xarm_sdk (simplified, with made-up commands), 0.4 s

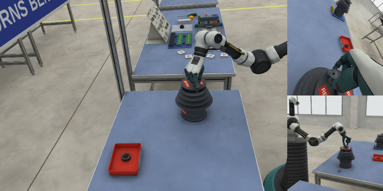R 607 -343 224, 0 0 -100, 85 52 0, 11, tips 15 29 124, 15 65 125, 7 44 67, -9 40 60, -21 40 54. Base. Camera 1153 620 923, -22 -80 -56, -93 34 -12
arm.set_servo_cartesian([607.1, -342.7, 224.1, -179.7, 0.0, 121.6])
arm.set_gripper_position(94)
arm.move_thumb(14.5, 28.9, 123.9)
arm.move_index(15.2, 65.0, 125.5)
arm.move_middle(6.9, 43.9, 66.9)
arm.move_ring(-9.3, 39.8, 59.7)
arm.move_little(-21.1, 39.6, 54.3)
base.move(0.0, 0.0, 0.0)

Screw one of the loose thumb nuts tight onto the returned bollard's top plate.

arm.set_servo_cartesian([607.4, -342.7, 224.1, -179.8, -0.3, 73.1])
arm.set_gripper_position(0)
arm.move_thumb(16.0, 42.1, 120.0)
arm.move_index(17.1, 51.3, 121.4)
arm.move_middle(6.9, 43.9, 63.0)
arm.move_ring(-9.5, 40.8, 57.0)
arm.move_little(-21.2, 41.2, 51.6)
